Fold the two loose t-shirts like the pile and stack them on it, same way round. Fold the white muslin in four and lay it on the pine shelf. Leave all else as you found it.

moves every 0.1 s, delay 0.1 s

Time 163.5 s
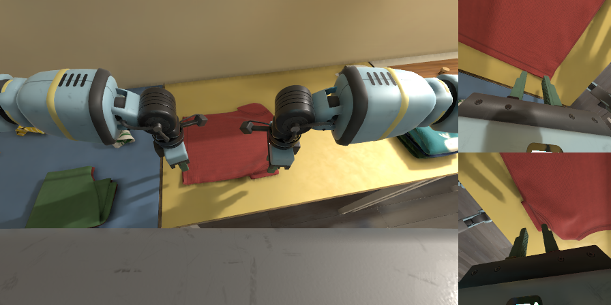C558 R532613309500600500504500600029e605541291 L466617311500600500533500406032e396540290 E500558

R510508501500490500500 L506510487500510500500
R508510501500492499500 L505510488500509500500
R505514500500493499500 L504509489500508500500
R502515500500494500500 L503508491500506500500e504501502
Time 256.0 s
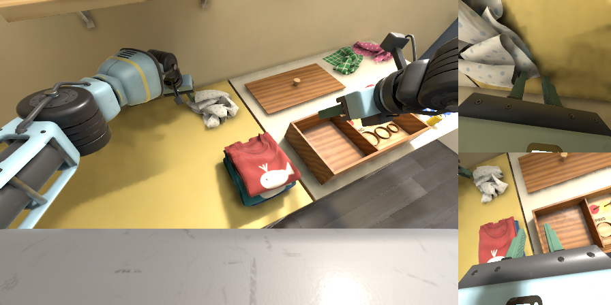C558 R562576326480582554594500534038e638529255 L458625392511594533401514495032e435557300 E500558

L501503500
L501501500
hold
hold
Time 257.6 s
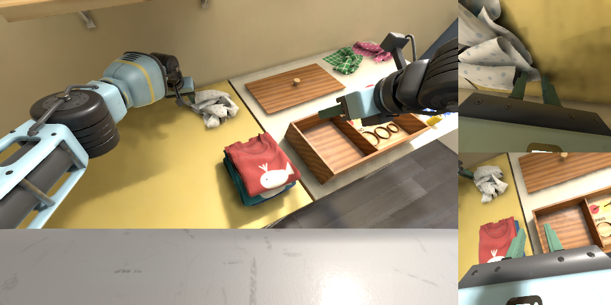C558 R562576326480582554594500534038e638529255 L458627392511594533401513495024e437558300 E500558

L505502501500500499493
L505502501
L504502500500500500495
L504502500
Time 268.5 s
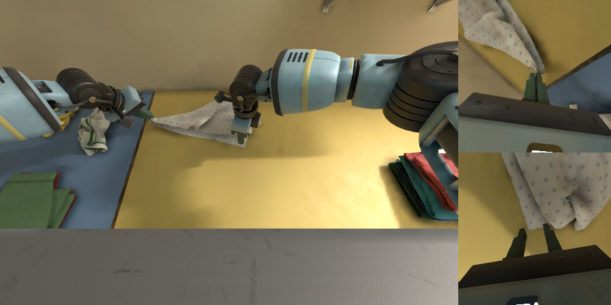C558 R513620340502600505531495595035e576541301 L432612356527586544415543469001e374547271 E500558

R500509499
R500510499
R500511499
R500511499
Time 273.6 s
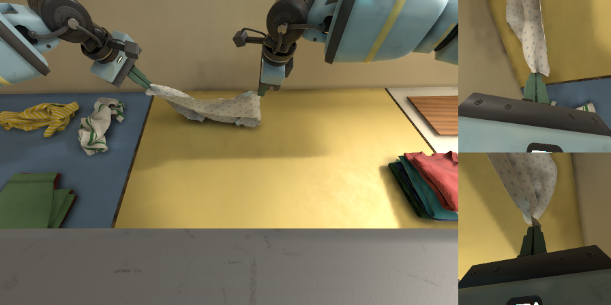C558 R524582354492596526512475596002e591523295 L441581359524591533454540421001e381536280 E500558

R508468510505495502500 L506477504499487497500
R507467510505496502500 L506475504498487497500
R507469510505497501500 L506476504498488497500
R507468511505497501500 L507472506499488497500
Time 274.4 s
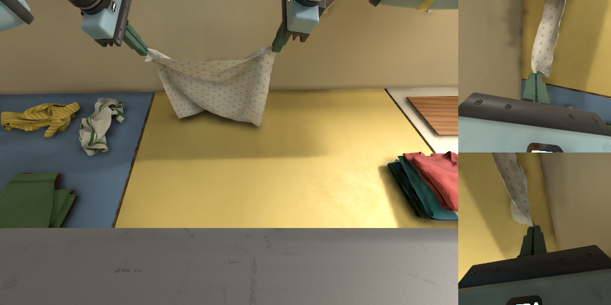C558 R530555362485591539502461592002e597514291 L447558363519590539489541410001e388525284 E500558

R504471509505499500500e497487496 L505468508503494499500
R503472509505499500500 L504470508504495500500e510484502
R503473508505500499500 L504471507504496500500e509485501
R503474507505500499500 L504470507505498500500e508487501
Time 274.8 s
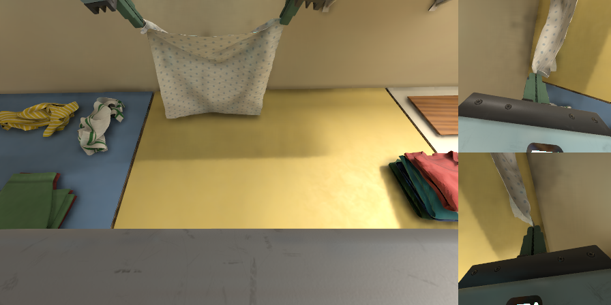C558 R532540366485587546501453588002e596507288 L449542367516588545498546411001e394516285 E500558

R503476507505500499500 L504474508505499500500e508488501
R503478507505500500500 L503476508505499500500
R502479506504500500500 L502477507504499500500
R502480505504500499500 L502478505504500501500
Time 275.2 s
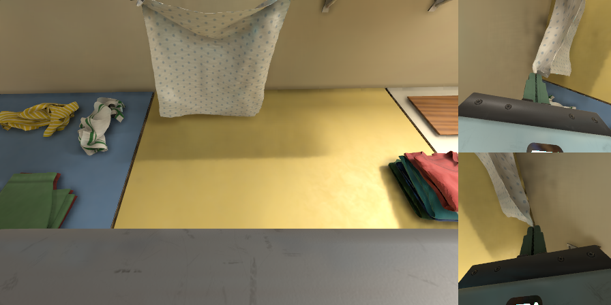C558 R533530369485584552501447585002e594504287 L450531370516585551499552415001e397512286 E500558

R502482505504501499500 L502480505504500501500
R502484505503501500500 L502483505504500500500
R502486505503500500500 L502485505503500500500
R501489504 L501487504503499500500
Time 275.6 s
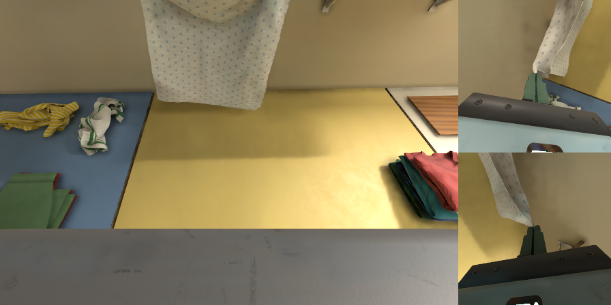C558 R534524371487582556501444583002e593502287 L451524372515582555499556417001e399509286 E500558

R500493502 L501492502
hold
hold
hold
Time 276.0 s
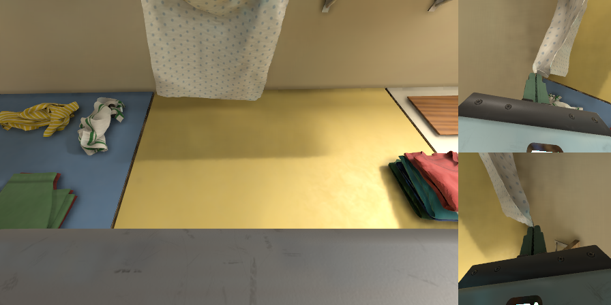C558 R534521372487581557501443582002e592501287 L452521373515581557500558418001e400508286 E500558

hold
hold
hold
hold
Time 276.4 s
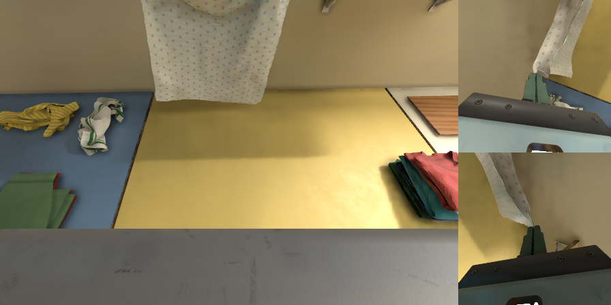C558 R534521372487581557501443582002e592501287 L452521373515581557500558418001e400508286 E500558

hold
hold
hold
hold
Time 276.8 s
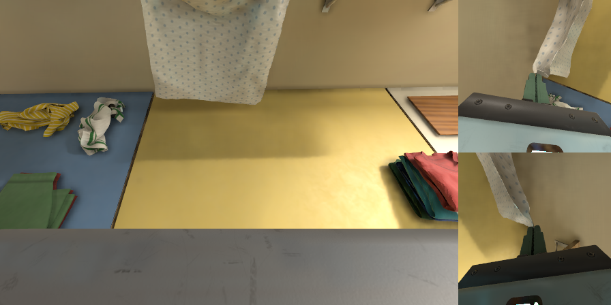C558 R534521372487581557501443582002e592501287 L452521373515581557500558418001e400508286 E500558

hold
hold
hold
hold
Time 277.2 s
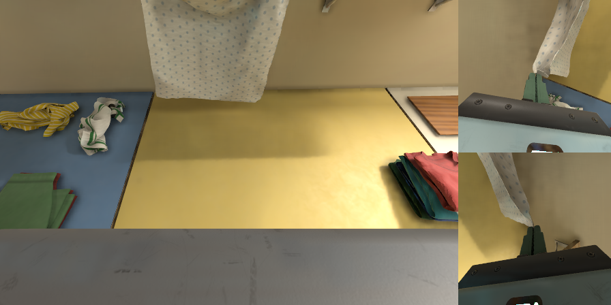C558 R534521372487581557501443582002e592501287 L452521373515581557500558418001e400508286 E500558

hold
hold
hold
hold
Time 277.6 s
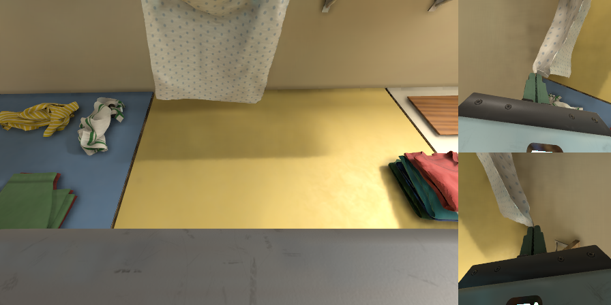C558 R534521372487581557501443582002e592501287 L452521373515581557500558418001e400508286 E500558

hold
hold
hold
hold
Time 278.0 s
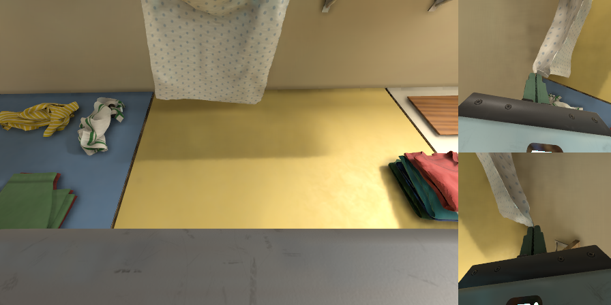C558 R534521372487581557501443582002e592501287 L452521373515581557500558418001e400508286 E500558

hold
hold
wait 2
R501502504502500500500 L500504504
R501504508503500500500 L500508508502500500500
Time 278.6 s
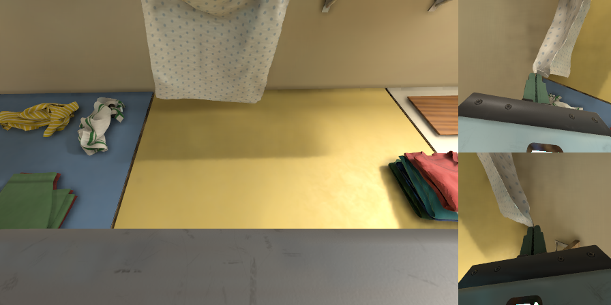C558 R534521372486581557501443582002e592501287 L452521373515581557500558418001e400508286 E500558

R502506512503500500500 L500512511503500500500
R501507515504500500500 L500514513503500500500
R501507517505500500500 L500516515504500500500
R502509518505500499500 L501518517505500500500
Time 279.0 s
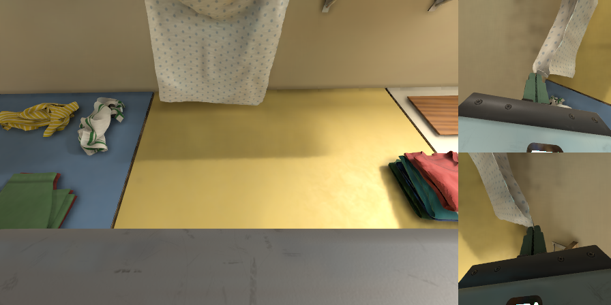C558 R535524377487578561501438579002e592504289 L452527378515579560499561421001e400512288 E500558

R503510519505500499500 L500518518505500500500
R502511519505500500500 L500519518505500500500
R502512518505500500500 L500518518505500500500
R501513516505500500500 L501518517505500500500
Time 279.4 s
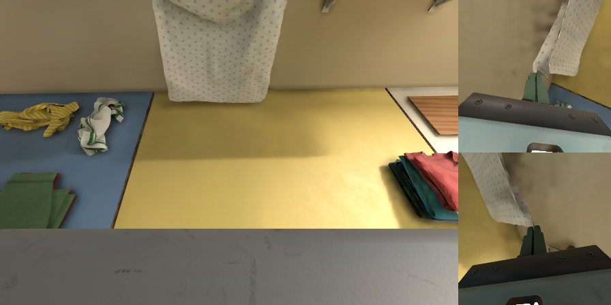C558 R536529385487574566501433574002e590508291 L452535385515574566499566425001e401517290 E500558

R502512514504500500500 L501516516504500500500
R502511512503500500500 L501514514504500500500
R501509510503500500500 L500511512504500500500
R500508507 L500509508
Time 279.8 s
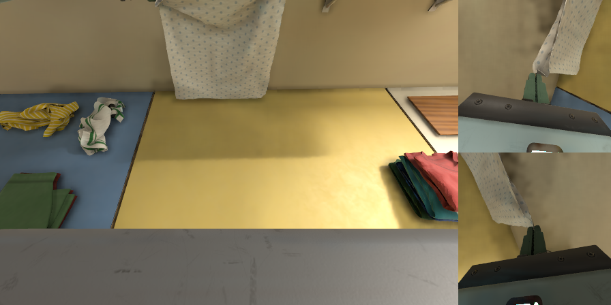C558 R537534391487570570500429571002e590511292 L452542392515570570499571429001e402521292 E500558

R501506500 L501507501
R502506494 L501506495
R502506490 L501506491
R501507489499500500500e509496495 L501506490499500500500
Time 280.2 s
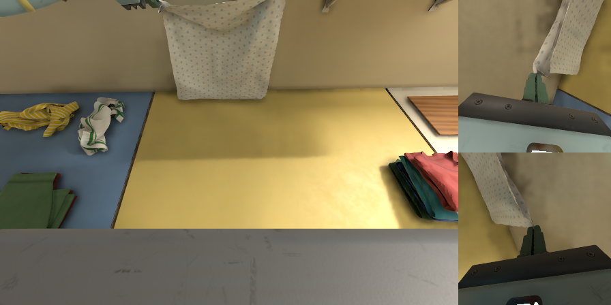C558 R537537391487569571500428570002e592512292 L452545392515569571499572430001e401522291 E500558

R501507488e509497496 L501507489
R501507487498500500500e510499495 L501507488499500500500
R501509485 L501508487498500500500e491499494
R501509484498500500500 L500508486498500500500
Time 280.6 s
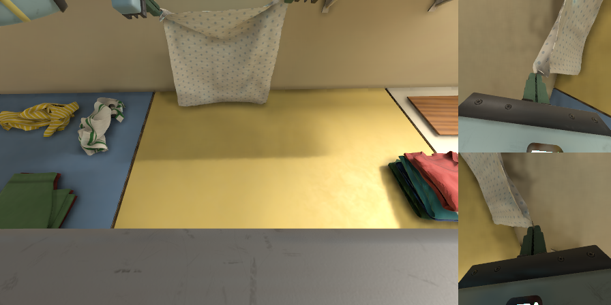C558 R538540385487571570501430571002e597511290 L453548387515570570499570429001e397523289 E500558

R501508483498500500500 L501507484498500500500
R501508482497500500500 L501508483498500500500
R500508481497500500500 L501509483497500500500
R500508480497500500500 L500509482497500500500
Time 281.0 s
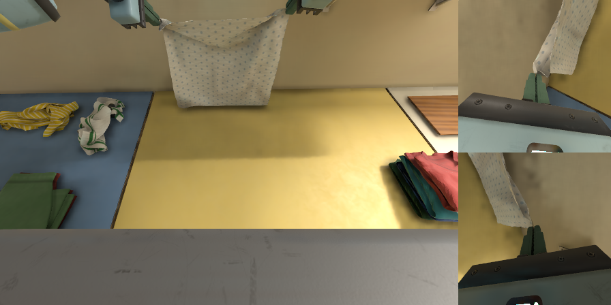C558 R538543378487573567501432574002e601511287 L453551380515572567499568427001e393523287 E500558

R500509479497500500500 L500508480497500500500
R500509478497500500500 L500508479497500500500
R499510477496500500500 L500509479497500500500
R499511476496500500500 L499510478496500500500
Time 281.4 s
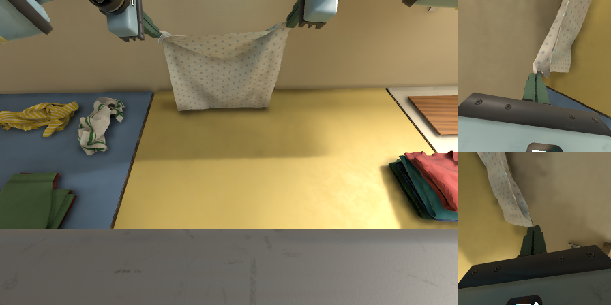C558 R538547368487576564501435576002e606511285 L453555371515575564499565424001e389524284 E500558

R500511475496500500500 L499510478496500500500
R500511475495500501500e509497493 L500510477496500500500
R500512474495500501500e508498494 L500512476495500500500
R500513474495500500500 L500513476495500500500
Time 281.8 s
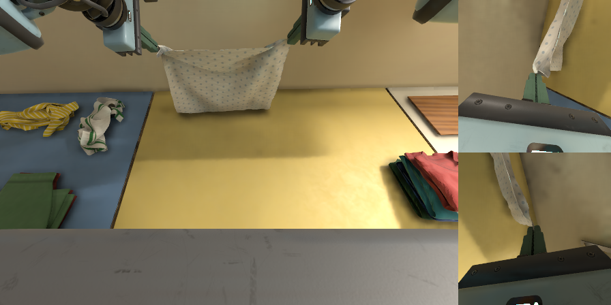C558 R538552358487580559501441581002e610511282 L453559362515579560499561421001e385525281 E500558

R499515474494500500500 L500514476495500500500
R499515474494500500500 L500513476495500500500
R499515473494500500500 L500513476495500500500
R500516473494500500500 L500514475494500500500e493500493
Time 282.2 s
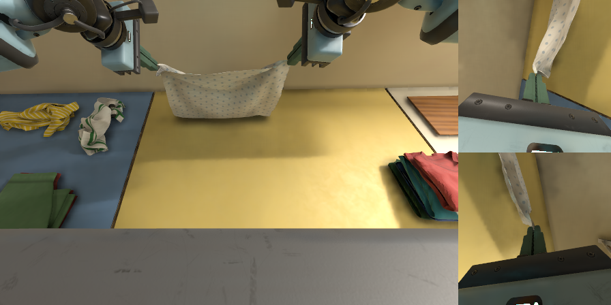C558 R537559346487584552501447585002e613513280 L453565351514583554499555416001e381527278 E500558

R500517473494500500500 L499516475494500500500
R500518473494500500500e505501496 L500516476494500500500
R499518474494500500500 L499517476494500500500
R499518474494500500500 L499517476494500500500
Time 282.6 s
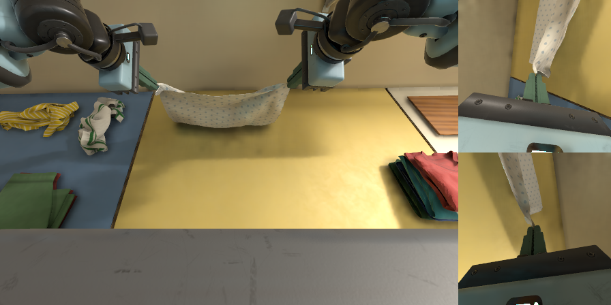C558 R537566335487588545501455589002e616514279 L453572340514587547499547412001e378528276 E500558

R500519474493500500500 L500517476494500500500
R500520474493500500500 L500518476494500500500
R500520475494500500500 L500519477494500500500
R499520475494499500500 L500519477494500500500
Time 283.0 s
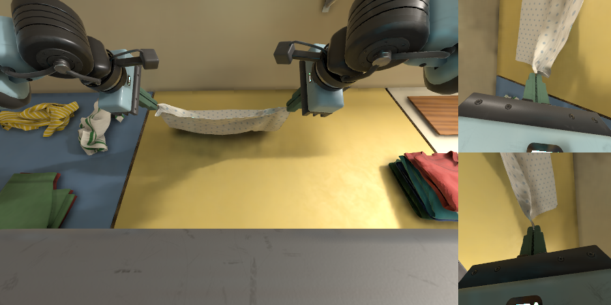C558 R537575323487592537501463593002e618517278 L453580330514591539499540408001e376531274 E500558

R499520475493499500500 L500519477494500500500e496503496
R500520476493500500500 L500519478494500500500
R500521477494500500500e503505500 L500518479494500500500
R500521477494500500500e500505501 L500519479493500500500
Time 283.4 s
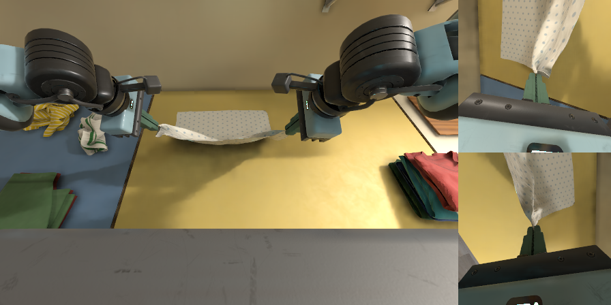C558 R537584313487595528501472596002e619520278 L453588320514594531499532405001e374533272 E500558

R499520478494500500500 L499519480493500500500
R500520478493500500500 L499519480494500500500
R500520479493500500500 L500518481494500500500
R500520480494500500500 L501519482494500500500
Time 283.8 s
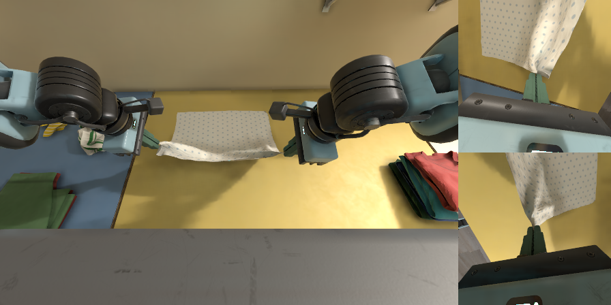C558 R537592303487597519501481598002e619524279 L452596311514596522499523403001e373536271 E500558

R500519481494500500500 L500519483494500500500
R500518481494500501500 L499518483494500500500
R499518481495500501500 L500517483494500500500
R500518482495500500500e497506503 L500516484494500500500
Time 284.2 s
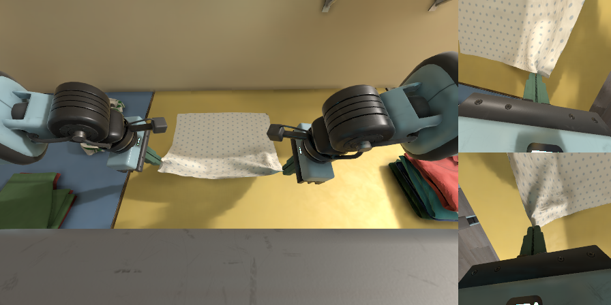C558 R537600296486598511501489599002e619528280 L452603305514598515499515401001e373539271 E500558

R500517483495500500500e496506503 L500516485494501500500
R500516484495500500500 L499515485495500500500
R500515485495500500500 L500514485495500500500
R500515486495500500500 L500513485494500501500
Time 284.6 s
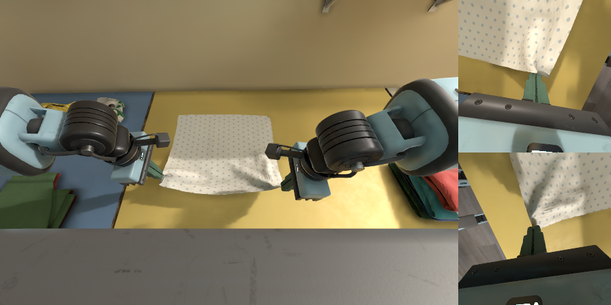C558 R537608288486599503501497600002e619532281 L452611297514599506499506400001e373543270 E500558

R500515487496500500500 L500512487495500500500e501502501
R500514489497500500500 L500513489496500500500
R499514492498500500500 L500512491496500500500
R499514494498500500500 L500512493497500500500
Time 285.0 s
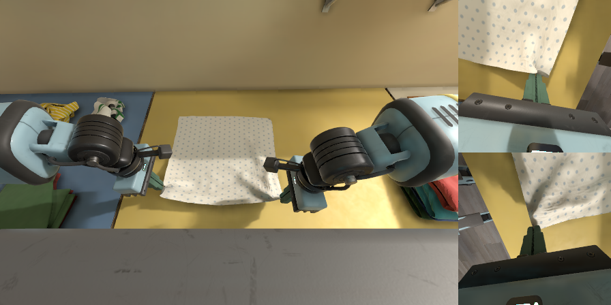C558 R537614282486599498501502600002e618537282 L452617292514599499499499400001e373545271 E500558

R500514497 L500512496
R501513498 L500512498499500500500
R501511499 L500511499
R500510499 L500509500
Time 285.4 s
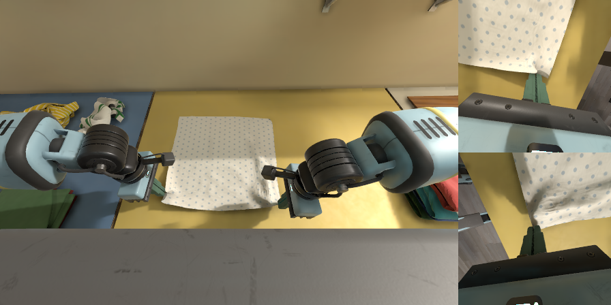C558 R537620281486599497501503600002e618540282 L452621290514599496499496400001e374547271 E500558

L500506500
R500502500
hold
hold
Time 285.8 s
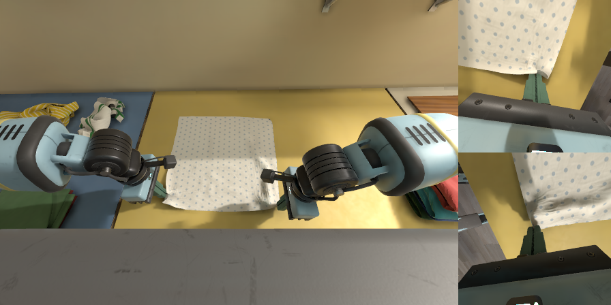C558 R537622281486599497501503600002e617542283 L452624290514599496499496400001e374548271 E500558

L500501500500500500513
L500502500500500500525
L500500500
L500497500500500500512
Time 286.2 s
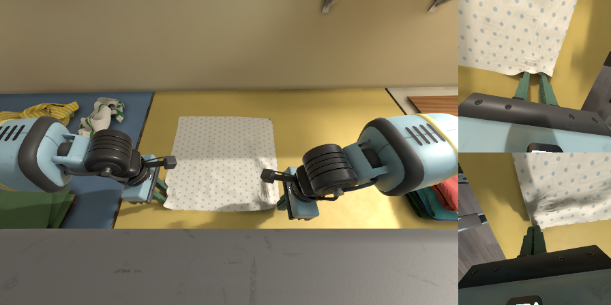C558 R537622281486599497501503600002e617542283 L452624290514599496499496400026e374548271 E500558

L500494498501500501500
L501493495501500502500
L502495492502500504500
L502498490503500505500
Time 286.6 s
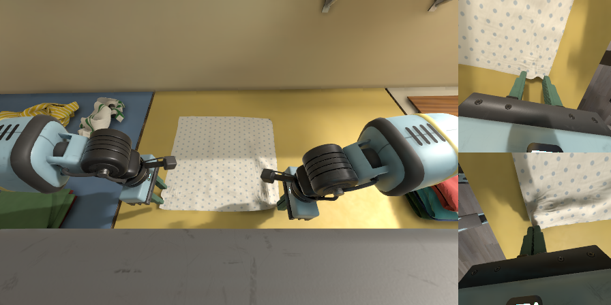C558 R537622281486599497501503600002e617542283 L453622288511599498499498400033e375547272 E500558

L503500490504500506500
L503500491504500506500
L502500492503500506500
L502500494503500504500
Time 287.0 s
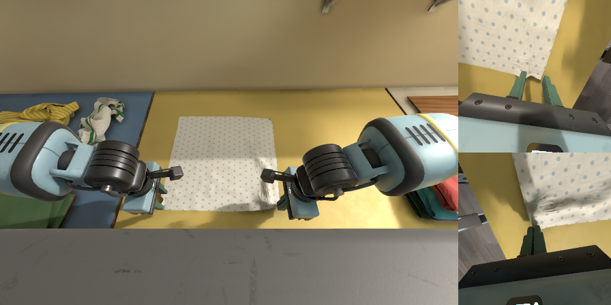C558 R537622281486599497501503600002e617542283 L454621284502600504499504400033e378548276 E500558

L501500497502500502500
hold
hold
hold
L500502500
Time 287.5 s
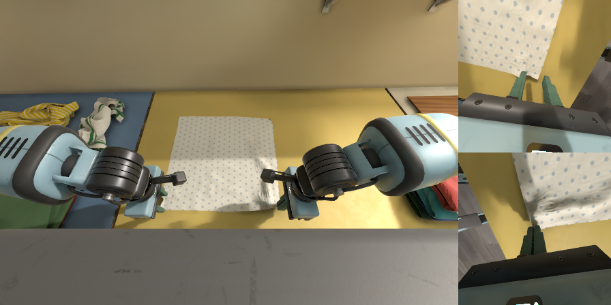C558 R537622281486599497501503600002e617542283 L454621283500600506499506400033e379549277 E500558

L500505500e502499502
Re500496501 L499508500
L499509500
L499510500
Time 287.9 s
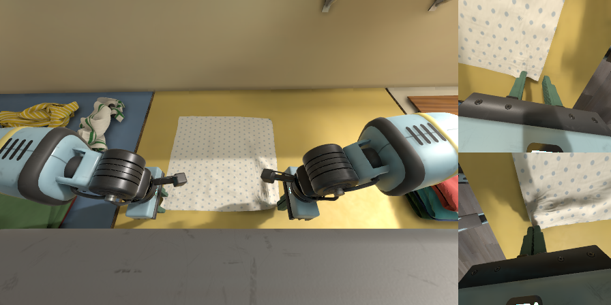C558 R537622281486599497501503600002e617541283 L454624283500600506499506400033e380549277 E500558

L499509500
L499507501
L499506501
L500504500
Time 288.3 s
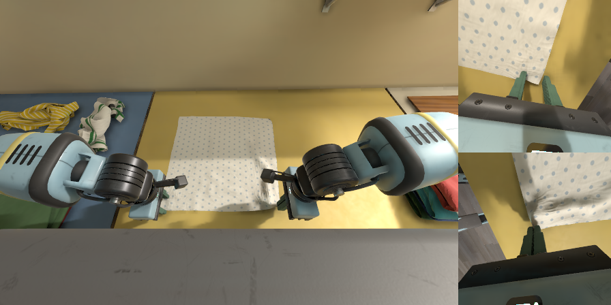C558 R537622281486599497501503600002e617541283 L453627284500600506499506400033e380551277 E500558

hold
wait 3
L500501500
hold
hold
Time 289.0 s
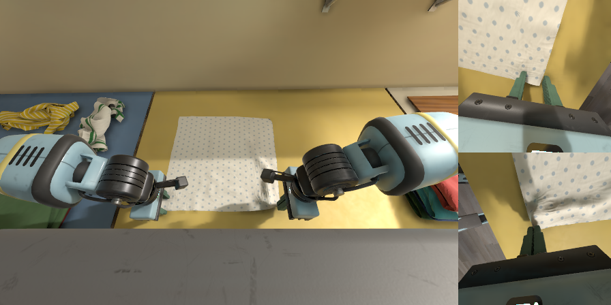C558 R537622281486599497501503600002e617541283 L453628284500600506499506400033e380551277 E500558

hold
L500501500
hold
L500502500
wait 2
L500502501500500500495
L500502502500500500490
L500502504
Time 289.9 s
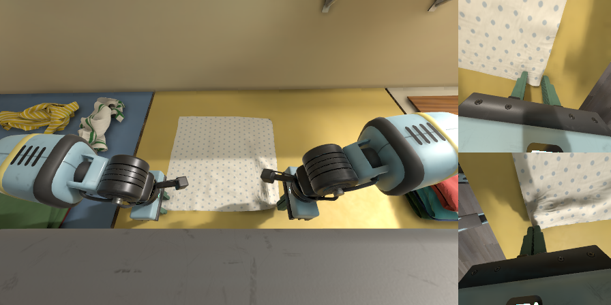C558 R537622281486599497501503600002e617541283 L453629284500600505499505400024e380551278 E500558

L500502505501500500496
L500502506
L500502507501500500494
hold
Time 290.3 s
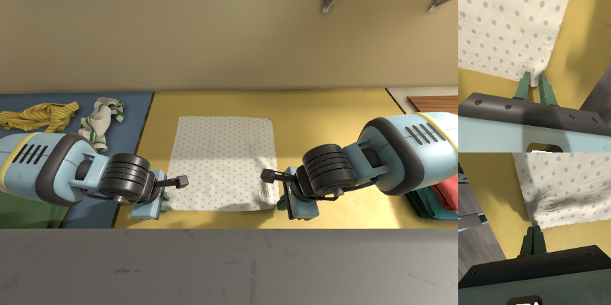C558 R537622281486599497501503600002e617541283 L453629285500600505499505400015e380551278 E500558

L500502504501500500496
L500502504
L500502504500500500495
L500502503500500500495
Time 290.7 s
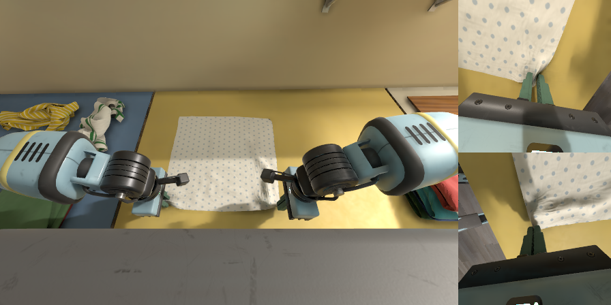C558 R537622281486599497501503600002e617541283 L453629286500600505499505400003e380551278 E500558

L500502502
L500502503
hold
hold
